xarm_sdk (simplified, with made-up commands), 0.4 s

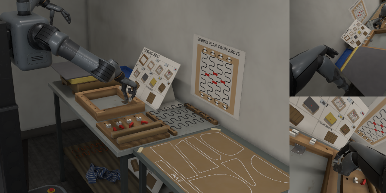R 555 -157 71, 0 0 -100, 94 -34 0, 5, tips 14 32 123, 25 62 124, 6 45 64, -14 42 57. L 431 489 392, 16 -7 -98, -86 49 -18, 96, tips 17 13 122, 29 -106 123, 6 -107 125, -18 -107 121. Base. Camera -582 -1996 960, 52 77 -38, 83 -56 1
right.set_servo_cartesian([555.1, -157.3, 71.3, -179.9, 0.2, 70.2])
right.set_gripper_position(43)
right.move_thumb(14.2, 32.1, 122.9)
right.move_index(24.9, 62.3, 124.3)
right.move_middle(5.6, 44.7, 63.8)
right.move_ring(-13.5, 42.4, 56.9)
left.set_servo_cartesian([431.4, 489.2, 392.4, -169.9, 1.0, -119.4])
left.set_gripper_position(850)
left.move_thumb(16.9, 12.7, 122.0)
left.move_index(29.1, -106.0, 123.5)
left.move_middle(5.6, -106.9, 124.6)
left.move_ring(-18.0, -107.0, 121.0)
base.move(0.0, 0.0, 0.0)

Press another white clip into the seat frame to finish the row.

right.set_servo_cartesian([617.1, -130.3, 70.5, -180.5, -0.1, 70.7])
right.set_gripper_position(0)
right.move_thumb(22.4, 57.2, 113.7)
right.move_index(22.9, 37.4, 113.4)
right.move_middle(5.6, 44.7, 63.7)
right.move_ring(-13.3, 41.6, 57.5)
left.set_servo_cartesian([430.8, 489.2, 392.2, -169.9, 0.9, -119.4])
left.move_thumb(16.8, 12.6, 122.0)
